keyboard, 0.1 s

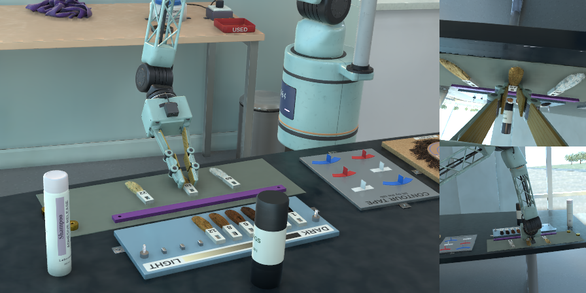R -48 811 1705, 32 55 -77, 92 0 39, 23. Camera 839, 2 39 92, 100 -5 0

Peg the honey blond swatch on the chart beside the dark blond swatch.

> r7 s1 x2
